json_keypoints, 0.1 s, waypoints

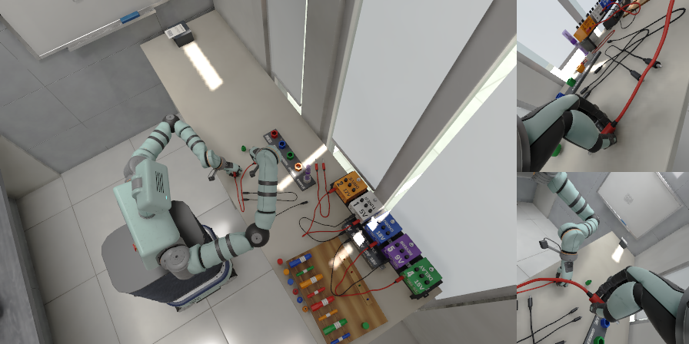R 567 -23 272, 0 0 -100, 0 100 0, 9, tips 13 29 104, 18 50 105, 4 51 104. L 485 97 12, 0 0 -100, -92 40 0, 11, tips 12 -26 105, 18 -50 105, 3 -50 105. Base. Camera 340 -623 1509, 15 40 -90, 86 -51 -8
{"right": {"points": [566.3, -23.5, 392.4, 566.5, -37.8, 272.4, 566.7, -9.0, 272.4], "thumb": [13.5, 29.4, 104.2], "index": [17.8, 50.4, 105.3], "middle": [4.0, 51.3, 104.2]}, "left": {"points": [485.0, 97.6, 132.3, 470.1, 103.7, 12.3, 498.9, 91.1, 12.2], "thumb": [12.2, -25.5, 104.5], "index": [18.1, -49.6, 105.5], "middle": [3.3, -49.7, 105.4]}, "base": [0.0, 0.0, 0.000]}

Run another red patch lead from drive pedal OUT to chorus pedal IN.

{"right": {"points": [566.8, -23.7, 392.4, 567.0, -33.6, 272.4, 567.1, -13.6, 272.4], "thumb": [16.4, 45.6, 98.2], "index": [16.6, 38.9, 100.3], "middle": [4.0, 47.1, 102.4]}, "left": {"points": [484.6, 98.6, 130.7, 475.0, 102.2, 10.7, 493.4, 94.4, 10.7], "thumb": [14.2, -43.9, 98.9], "index": [17.0, -39.7, 102.2], "middle": [3.4, -43.5, 103.2]}, "base": [0.0, 0.4, 0.000]}
